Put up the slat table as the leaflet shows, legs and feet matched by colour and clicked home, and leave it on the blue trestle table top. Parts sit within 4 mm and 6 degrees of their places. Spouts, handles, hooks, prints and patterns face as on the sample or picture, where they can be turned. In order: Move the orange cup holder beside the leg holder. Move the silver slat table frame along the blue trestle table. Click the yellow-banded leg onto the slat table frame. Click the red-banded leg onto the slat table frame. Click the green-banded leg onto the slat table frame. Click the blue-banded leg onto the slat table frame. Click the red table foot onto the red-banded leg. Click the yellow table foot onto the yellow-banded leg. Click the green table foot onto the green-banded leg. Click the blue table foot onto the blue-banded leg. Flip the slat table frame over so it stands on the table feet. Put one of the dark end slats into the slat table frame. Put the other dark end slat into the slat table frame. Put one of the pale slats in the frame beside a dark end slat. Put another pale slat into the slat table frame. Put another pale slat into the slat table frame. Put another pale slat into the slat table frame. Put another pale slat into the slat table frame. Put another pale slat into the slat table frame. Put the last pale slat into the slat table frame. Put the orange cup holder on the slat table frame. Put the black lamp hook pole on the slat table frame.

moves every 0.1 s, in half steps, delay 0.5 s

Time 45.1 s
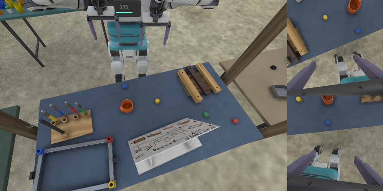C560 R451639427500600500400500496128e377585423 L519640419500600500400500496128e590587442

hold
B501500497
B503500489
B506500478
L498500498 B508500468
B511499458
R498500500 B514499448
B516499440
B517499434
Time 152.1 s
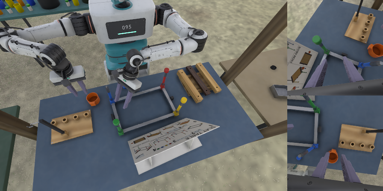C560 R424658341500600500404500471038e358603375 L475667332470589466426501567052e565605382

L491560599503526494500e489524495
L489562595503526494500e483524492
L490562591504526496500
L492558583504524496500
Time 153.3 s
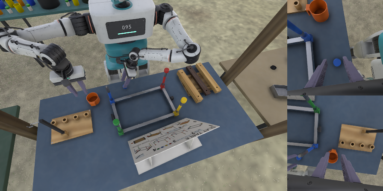C560 R424658341500600500404500471038e358603375 L471703390467594490470500596052e565624381

L504538500
L502542500
L500536500
L500524500
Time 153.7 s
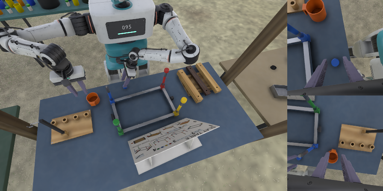C560 R424658341500600500404500471038e358603375 L470704391467594490471500596052e564624381

L500512500
hold
hold
hold
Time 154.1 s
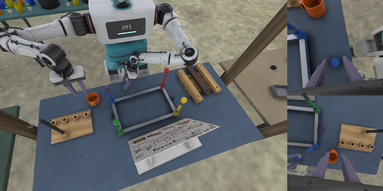C560 R424658341500600500404500471038e358603375 L471712391467594490471500596052e565629382

L500500500500500500460
L500500500500500500460
L500500500500500500460
hold
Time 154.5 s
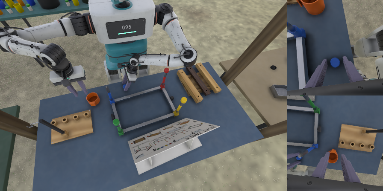C560 R424658341500600500404500471038e358603375 L471715391467594490471500596052e564631383

L500500500500500500469
hold
L500492500
L500482502
L498464496e495470492
L493442485502500498500
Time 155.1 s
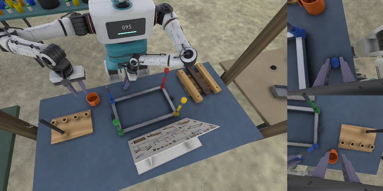C560 R424658341500600500404500471038e358603375 L471715391467594490471500596029e564631383

L486422477502502498500
L483408471502502498500
L481400468500502498500
L479398464500502498500
L478400462
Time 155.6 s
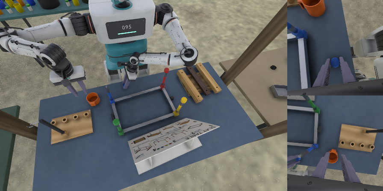C560 R424658341500600500404500471038e358603375 L471711390467594490471500596029e564628382

L478402458e482444500
L473404452e480448500
L471408446e474458498
L464424439500498502500e463470495
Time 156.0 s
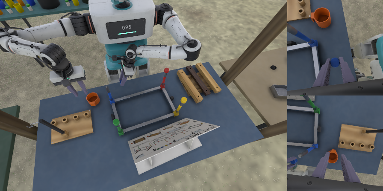C560 R424658341500600500404500471038e358603375 L467691384468594491472500596029e562614380

L457446430
L460468431498498502500
L469488447496498502500
L483500467
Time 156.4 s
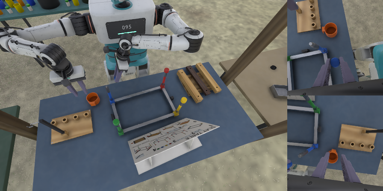C560 R424658341500600500404500471038e358603375 L462669375469595491473500596029e558602379

L495502486
hold
hold
L500518500500500502500
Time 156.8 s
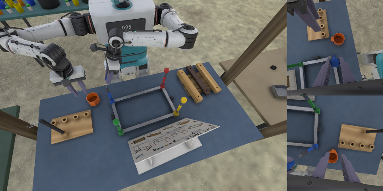C560 R424658341500600500404500471038e358603375 L454656361468594492472499596029e549598378

L500532500
L500532500
L500522500
L500512502
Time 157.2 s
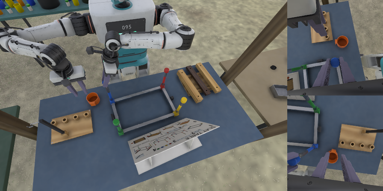C560 R424658341500600500404500471038e358603375 L452656357468594490471500596029e547598377

hold
hold
hold
L500516500
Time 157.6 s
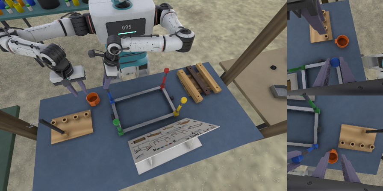C560 R424658341500600500404500471038e358603375 L451661357467594490471500596029e548601377

L500530500
L500532500
L500536502
L500538502
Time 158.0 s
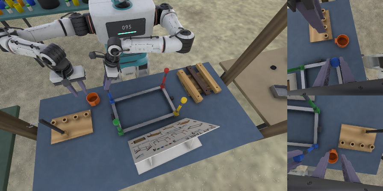C560 R424658341500600500404500471038e358603375 L452663357467594490471500596029e548602377

hold
hold
L500518502e492500499
L500504502504500496523e488490499
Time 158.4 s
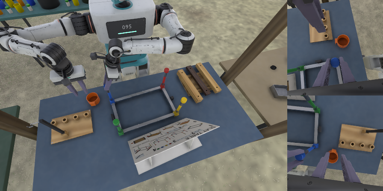C560 R424657341500600500404500471038e358603375 L452665357465593489471501596029e549604377

L500500502
hold
hold
hold
hold
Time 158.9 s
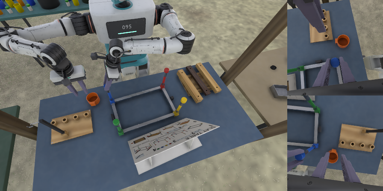C560 R424658341500600500404500471038e358603375 L452665357465593489471501596029e549604377

hold
L500494500
L500486500
L500476498
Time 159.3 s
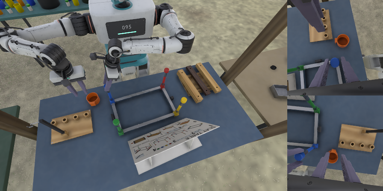C560 R424658341500600500404500471038e358603375 L452665357466594490471500596050e548603377

L502470498
L512470501
L528476501
L546494502
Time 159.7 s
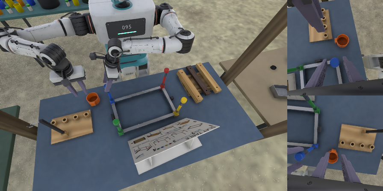C560 R424658341500600500404500471038e358603375 L452664357467594490471500596052e548602377

L558514503
L553536503
L538550502e535522509
L522550502
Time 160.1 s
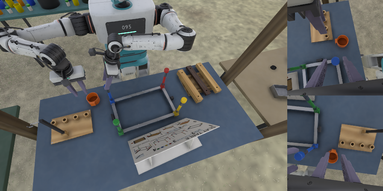C560 R424658341500600500404500471038e358603375 L453658357467594490471500596052e549600377

L508542501
L502524500
hold
hold
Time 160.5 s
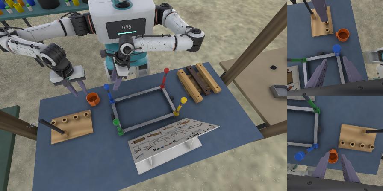C560 R424658341500600500404500471038e358603375 L464662357466594490471500596052e560602380

B499500500
B490500500
L500500500 B475500500
B462500500
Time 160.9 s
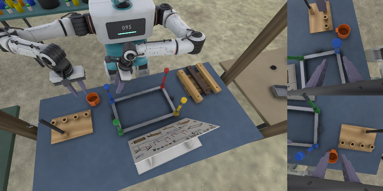C560 R424658341500600500404500471038e358603375 L466669357467594490471500596052e563606380

B459500499
B466500499
B482500500
hold
hold
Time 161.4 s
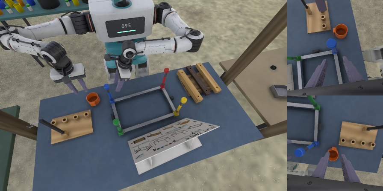C560 R422658347500600501404500471038e357603379 L465670364467594490471499596052e561606385

hold
hold
hold
hold
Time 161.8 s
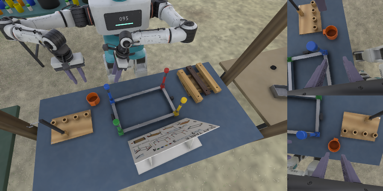C560 R419658360500600500404500471038e353603394 L461669377467594490471500596052e558606399

R505504491494494499508 L520494504498502504494
R509508485488488497500 L545488510497504510500
R514512481483480494500 L570482514495504516500
R520516476479474490500 L586478516496506520500
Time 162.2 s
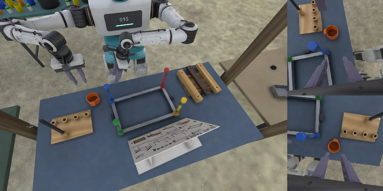C560 R419658359500600500404500471038e353603393 L462669375467594490471500596052e558606398

R522518472479474490500 L596476517496506520500
R522516474479474488500 L598476517496506520500e604520601
R522516474479472486500 L598476517496506520500
R522514476479472486500 L598476517496506520500
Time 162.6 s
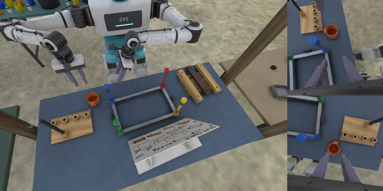C560 R420659357502600494406500465040e353604393 L468668377462592489473500596052e565607401

R526514478478472484500 L598476517496504520500
R526514480480472484500 L600478517496504522500
R524514482480474482500 L600478517496504522500
R526514481482474482500 L600480515496502522500e524498606
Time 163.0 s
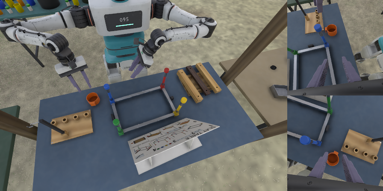C560 R425663351513597480415500447046e350607397 L489662380447584487477500597046e589613420

R527514483484472479500 L600482515496502524500
R527514485484472479500 L600486515494502525500
R525514488486474479500 L600494517494500527500
R523514490488472477500 L596506517495498529500
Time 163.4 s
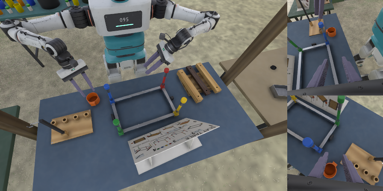C560 R431666346530591470429500430046e346611403 L511657384433573486480500598046e604618446

R519514492488472477500 L580528517493494529500
R518514496488474477500 L560550515493492529500
R514510501490474475500 L529568509492488527500
R510510503490474475500 L503574506492484525500
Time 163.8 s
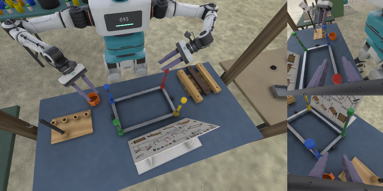C560 R436669343549581467445500417046e343613409 L533653387421559484480500598046e608618468

R506506503492480481500 L490552503495488516500
R504502504495484486500e500500498 L492528501497494508500e498516504
R505502506497486488500 L492518499498496504500e496520504
R505500506497488488500 L492518499500496504500e495522509
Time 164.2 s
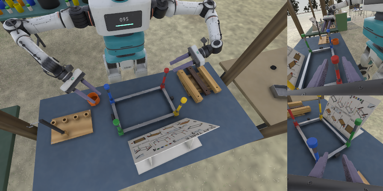C560 R441672342569568473463501407046e342615412 L550661391411538477475500597046e607618479

R505504510497484484500 L494510501e497516506
R505504514496478478500 L498508502500498502500
R505502514498478476500
R503498512498482480500
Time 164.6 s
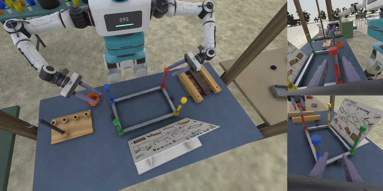C560 R442673342580556481477500403046e342616412 L548671391409527469468500595046e607621480

R503500512499484484500e509522487
R505500512499484484500e509538491
R505500514500482482500e511550491
R503502516502480480500e515552489
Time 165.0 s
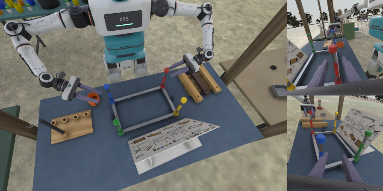C560 R443674344589544491490501401046e343617409 L547673391409525467466500594046e607624481

R504502518502478478500e521558484
R506498520504476476500e528560479
R508500521506476475500e534560477
R510500521506476475500e538556476
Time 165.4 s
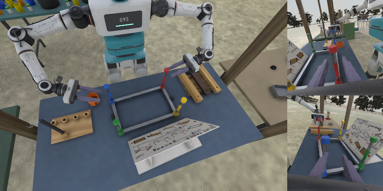C560 R444674347595532502502500400046e345622406 L547673391409525467466500594046e607624482

R508502517504480480500
R505500512505486486500
R505500508503490492500
R502500504
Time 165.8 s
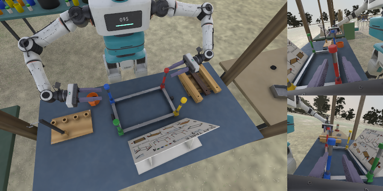C560 R445674351597515520520500402046e349634402 L547673391409525467466500594046e607624481

hold
hold
R517500506e501514508 L485502493500500498500
R533500513e503522512 L471506487
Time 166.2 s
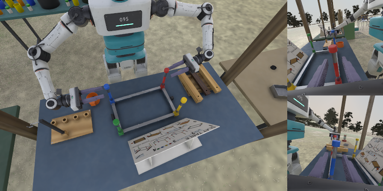C560 R446674354595501533533500405046e357644397 L547673391409525467466499594046e607624481

R542500516e505522512 L462508483
R541500514e507522509 L460510484
R531502511e507518507 L469508489
R519500506e505512506 L481504494
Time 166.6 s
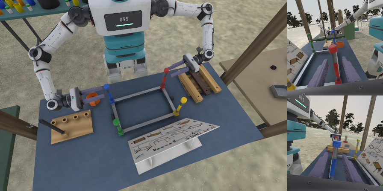C560 R447674355594501534534500406046e358645396 L547673391409526467466500594046e607624481

hold
R502500502 L498502500
hold
R500500500500502500460 L500500500498500500460
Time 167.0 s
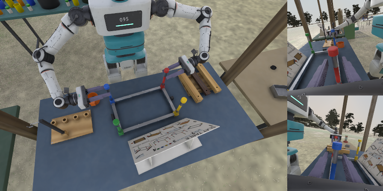C560 R455674358594501534534500406046e359650398 L539675387409526467466500594046e606628479

R500500500500502500460 L500500500498500500460
R500500500500500500460 L500500500500500500460
hold
R500500500500500500475 L500500500500500500462
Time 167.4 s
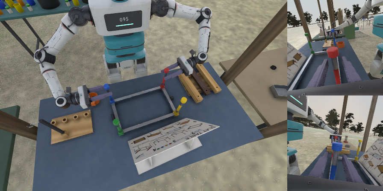C560 R457674358594501534534500406046e360651399 L537675387409526467466500594046e606629479

hold
hold
hold
hold
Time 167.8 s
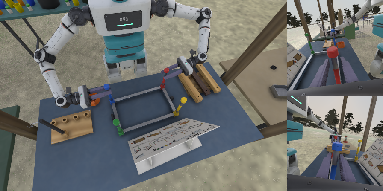C560 R457674358594501533533500406016e359651399 L537675387409526467466500594027e606629479

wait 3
R500492500 L500492500
R500482500504500500500e498502504 L500482500504500502500
R502456498512500503500e497500506 L502456498513502505500
R504436496521500506500e495498507 L504436498519502506500
R507430493525500508500e498500502 L507428493523502508500
R509434491529500509500e502502500 L509434491525500510500
R509440489531502509500e504502496 L511440487527500512500
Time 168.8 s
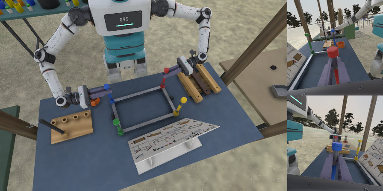C560 R457674359594501533533500406014e359651399 L537675387409526467466500594015e606629479

R509446487531502509500e505502493 L509446487529500511500
R509452485531502509500e511502489 L511452485529500511500
R510456483531502509500e515504487 L510458483529500511500
R510462483533502509500e517506484 L510462481529500511500
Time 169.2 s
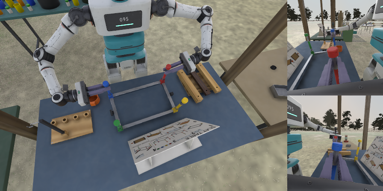C560 R458662358594501533533518407014e358651400 L538664386408526472467483593015e607627478

R510466481533502509500e517506484 L510466481529500511500
R510470479533502509500e519506484 L512470479529500513500
R512474479533502509500 L512474479531500513500
R512480477533502509500 L512478477531500511500
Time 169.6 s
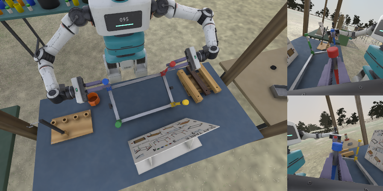C560 R460651355595501533529543415014e360651399 L540652384405524479470457585015e607628473

R512486477533502509500e517502484 L512484477531500511500
R512494477535502509500e521510486 L512492477531500511500e486524461
R512500477535504511500e519506488 L512498475531500511500e484530461
R512506475535504511500e515500487 L512506475531498513500e482528461
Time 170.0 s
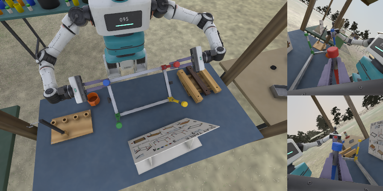C560 R462644351595501532524565428014e363652395 L543645379403520485475435572015e606631465

R512512475535504511500e515498487 L512510475533498513500e481528464
R512518477535504511500e515498489 L512516475533498511500e479528464
R510524477535504511500e515500489 L512522475533498511500
R510532477535504511500e515504491 L510530477533498513500
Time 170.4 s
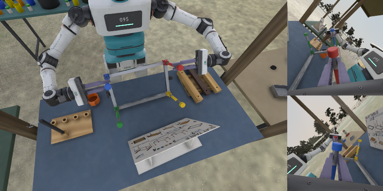C560 R465641346595501532517583447014e368652390 L545641374402515490482417553015e604635455

R510538479535504511500e521512492 L510536477533498511500
R508544481531504509500e526522498 L510542481529498509500
R507546485525504506500e522520500 L507544485523498508500
R503534492514502503500 L503532492514498505500
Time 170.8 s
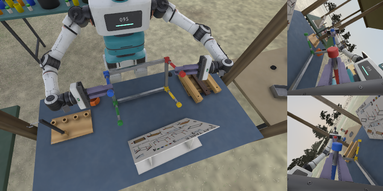C560 R468644341595501532509595470014e372651387 L548644369401509494490405530015e599641446

R500516498506502501519 L502516496506498501519
R500506502 L500506500
hold
R500502500
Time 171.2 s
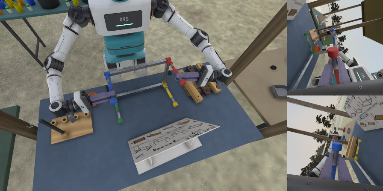C560 R470652336595501531501600494014e377654385 L550652364400502496498400507015e594644438

hold
hold
hold
hold
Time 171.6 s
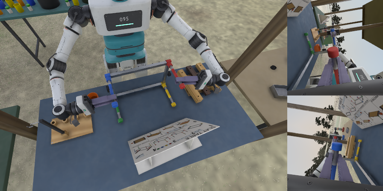C560 R470657335595500531500600500027e379655384 L551656363400500495500400501015e592645435

R494500517502500496500 L495500514499494506500
R489498535505500489500 L491500531497488512500e514536569
R484496550505500484500e476536546 L486498547495484516500e513546595
R481494558506500479500e483550560 L483496556496482518500e508544608
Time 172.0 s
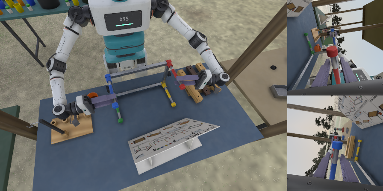C560 R470657335595500530500600500033e379655385 L551656363400500495500400501034e592646436

R480496564506500479500e490556567 L481496560496480520500e498540613
R480496562506500479500e496552567 L481496558496480522500e490538607
R483498552506498483500e497540556 L484496550498482520500e482532590
R486498539505498486500e502528542 L489498537499488514500e480526566
